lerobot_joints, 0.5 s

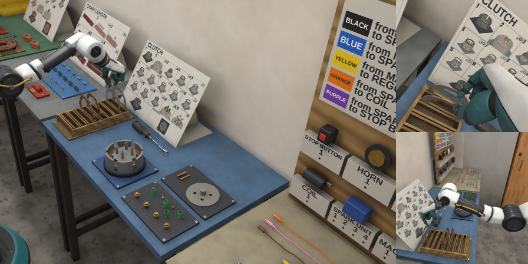R joints 50 3 61 6 -73 6, 684 -245 1011, 1 12 -99, 100 -9 0, 3, tips 15 34 124, 16 60 125, 6 44 74, -10 40 66, -21 39 60. Torso joints 432. Base. Camera -190 -1542 1852, 61 56 -57, 71 -70 7
{"j1.pos": 49.6, "j2.pos": 3.2, "j3.pos": 60.9, "j4.pos": 5.8, "j5.pos": -73.0, "j6.pos": 5.6, "grip.pos": 3, "thumb_x.pos": 14.8, "thumb_y.pos": 33.6, "thumb_z.pos": 124.2, "index_x.pos": 15.8, "index_y.pos": 59.6, "index_z.pos": 125.2, "middle_x.pos": 6.5, "middle_y.pos": 44.0, "middle_z.pos": 74.3, "ring_x.pos": -10.0, "ring_y.pos": 40.1, "ring_z.pos": 66.0, "little_x.pos": -21.2, "little_y.pos": 38.8, "little_z.pos": 59.6, "t1.pos": 431.7, "forward.pos": 0.0, "left.pos": 0.0, "turn_left.pos": 0.0}

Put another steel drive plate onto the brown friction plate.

{"j1.pos": 48.3, "j2.pos": 3.1, "j3.pos": 61.1, "j4.pos": 5.7, "j5.pos": -71.4, "j6.pos": 6.2, "grip.pos": 4, "thumb_x.pos": 14.8, "thumb_y.pos": 33.5, "thumb_z.pos": 124.2, "index_x.pos": 15.8, "index_y.pos": 59.7, "index_z.pos": 125.1, "middle_x.pos": 6.4, "middle_y.pos": 44.1, "middle_z.pos": 73.9, "ring_x.pos": -10.0, "ring_y.pos": 40.3, "ring_z.pos": 65.7, "little_x.pos": -20.9, "little_y.pos": 38.8, "little_z.pos": 59.6, "t1.pos": 431.7, "forward.pos": 0.0, "left.pos": 0.0, "turn_left.pos": 0.0}
